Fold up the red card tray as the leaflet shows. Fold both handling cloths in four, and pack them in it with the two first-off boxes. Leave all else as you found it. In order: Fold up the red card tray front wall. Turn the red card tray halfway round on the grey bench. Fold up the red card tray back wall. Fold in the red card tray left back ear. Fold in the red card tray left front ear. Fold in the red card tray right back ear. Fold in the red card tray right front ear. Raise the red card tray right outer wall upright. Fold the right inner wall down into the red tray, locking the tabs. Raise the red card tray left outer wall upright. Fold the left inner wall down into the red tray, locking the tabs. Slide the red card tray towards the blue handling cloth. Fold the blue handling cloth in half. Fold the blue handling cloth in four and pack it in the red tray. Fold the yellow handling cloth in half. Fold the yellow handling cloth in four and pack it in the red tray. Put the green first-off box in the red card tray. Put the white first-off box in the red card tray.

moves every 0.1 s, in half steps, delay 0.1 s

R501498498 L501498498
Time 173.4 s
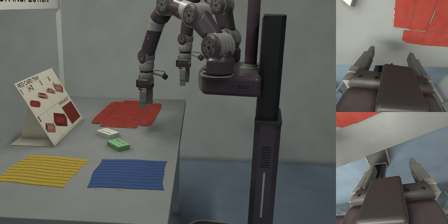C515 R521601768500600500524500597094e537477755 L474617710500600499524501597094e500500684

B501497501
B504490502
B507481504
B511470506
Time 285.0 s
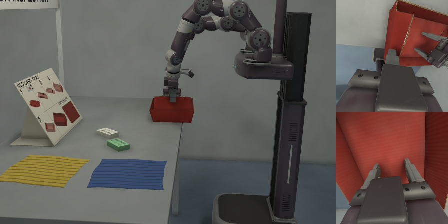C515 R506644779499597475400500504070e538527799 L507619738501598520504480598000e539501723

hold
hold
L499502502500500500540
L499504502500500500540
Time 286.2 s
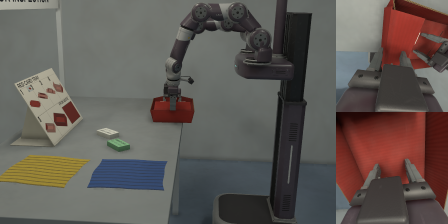C515 R506644779499597475400500504070e538527799 L507627742501595530504470595049e536509722

L501530503491500500500
L500530504485500500500
L500528504480500500500
L500524504478500501500
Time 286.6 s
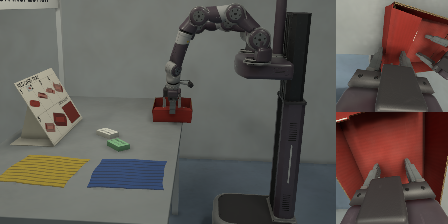C515 R506644779499597475400500504070e538527799 L507632743501597525504474597048e535513725

L500518504484500501500
L501508503
hold
hold
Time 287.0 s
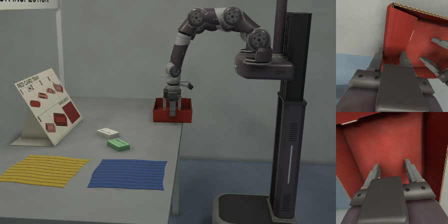C515 R506644779499597475400500504070e538527799 L507635743501599516504484599048e533515729

L502512496491500500500
L502520495484500501500
L502526495482500501500
L501526494484500501500
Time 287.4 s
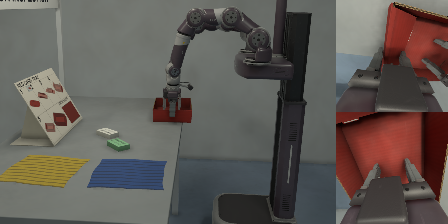C515 R506644779499597475400500504070e538527799 L507637743500599510504490599048e532516731

L500522491487500500500
L500518491489500499500
hold
L501504498497500501500
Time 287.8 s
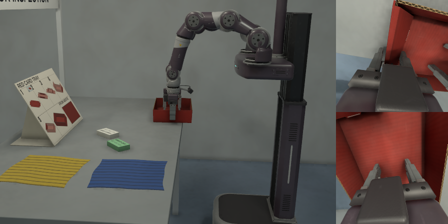C515 R506644779499597475400500504070e538527799 L507641741500600501504499600049e531519735

hold
L501502498
L501502498500500500479
hold
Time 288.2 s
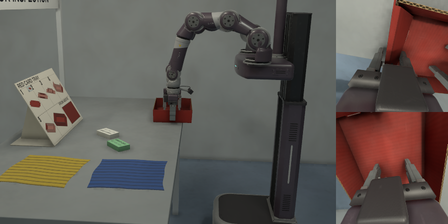C515 R506644779499597475400500504070e538527799 L507642741500600500504500600049e531519735

L500500496
L500500500497500501496
hold
hold
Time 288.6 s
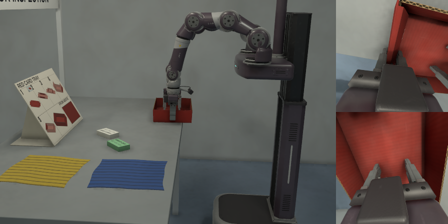C515 R506644779499597475400500504070e538527799 L507642741500600500504500600029e531519735

L500500500
L500502496
L499502493
L500502491
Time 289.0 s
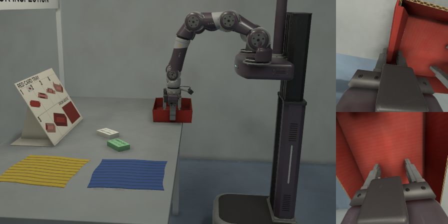C515 R506644779499597475400500504070e538527799 L507642740500600501504499600029e531519734

L501502489
hold
L500502491497500501496
R504518500 L500502491497500501509
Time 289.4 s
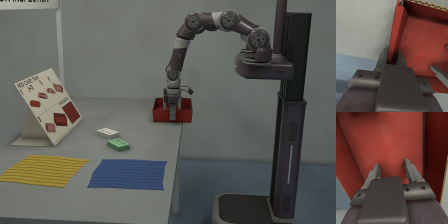C515 R506644779499597475400500504070e538527799 L507642740500600501504499600028e531519734

hold
R504518500
hold
hold
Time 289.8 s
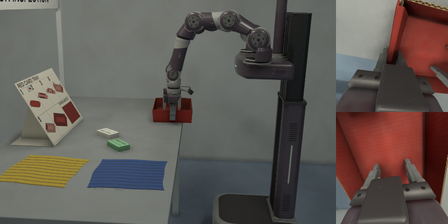C515 R506644779499597474400500504070e538527799 L507642740499600501504499600028e531519734

L501502494498500499490
hold
L501504492496500500490
L501504494494500499490
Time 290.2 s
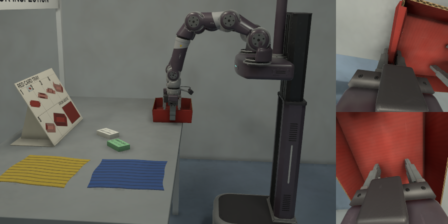C515 R506644779499597475400500504070e538527799 L507642740499600503504497600022e531519733

L500504496492500499490
L502504496492500499490
L501504498494500499491
L500504500494500499492
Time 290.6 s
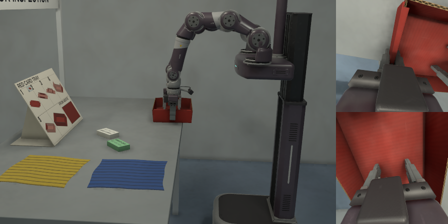C515 R506644779499597475400500504070e538527799 L507642739499600502504498600016e531519733

L500504500494500499492
L500504500494500499492
hold
hold
L501506498
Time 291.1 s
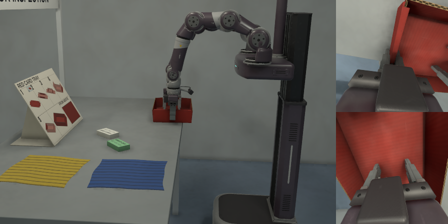C515 R506644779499597475400500504070e538527799 L507642739499600502504498600015e531519733

L501508498
L502510496
L502512496
hold
L501514498
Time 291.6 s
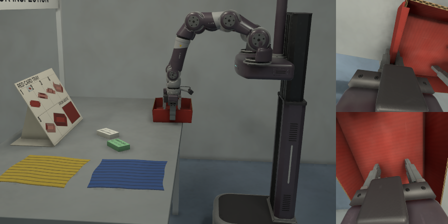C515 R506644779499597475400500504070e538527799 L507642739499600501504499600015e531519733

hold
hold
L501508498
L500502500
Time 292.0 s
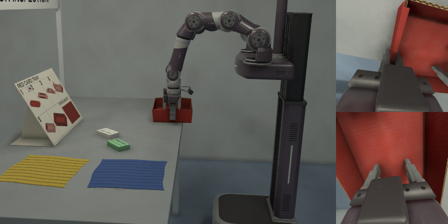C515 R506644779499597475400500504070e538527799 L507642739499600501504499600014e531519733

L502500501
hold
hold
hold
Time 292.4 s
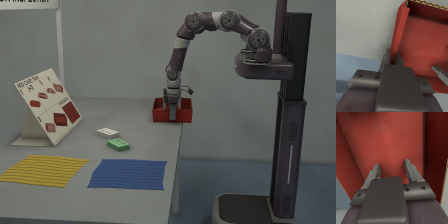C515 R506644779499597475400500504070e538527799 L507642739499600500504500600014e531519733

L502500501498500499516
hold
hold
L500500500
hold
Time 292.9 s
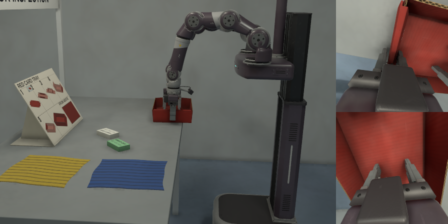C515 R506644779499597475400500504070e538527799 L507642739500600500504500600030e531519733

hold
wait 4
L498500499
hold
hold
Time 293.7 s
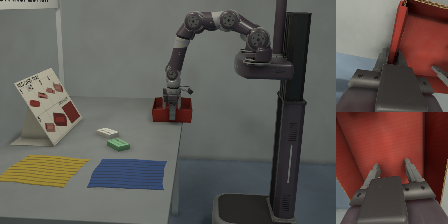C515 R506644779499597475400500504070e538527799 L507642739500600500504500600030e531519734

hold
L500500500500500500470
hold
L501502498
hold
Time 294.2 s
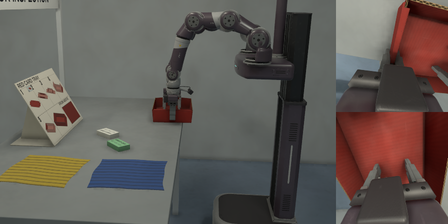C515 R505644779499597475400500504070e538527799 L506642739500600501504499600013e531519733

hold
hold
L502502501496500500500
L501502498491500500500
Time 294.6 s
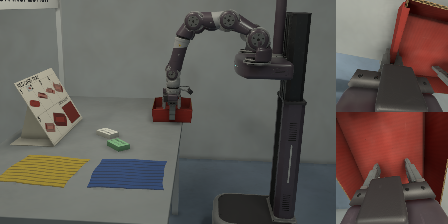C515 R505644779499597475400500504070e538527799 L506642738500600500504500600013e531519733

L502502496488500501500
L501502494485500500500
L501502492482500501500
L501502492480500500500
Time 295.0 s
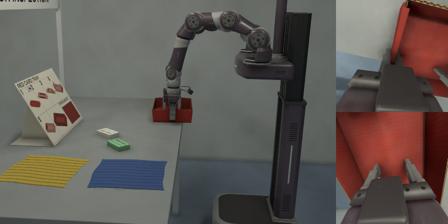C515 R505644779499597475400500504070e538527799 L506642738499600493504507600014e531519735

L501502492483500499500
hold
hold
L501504494489500499500
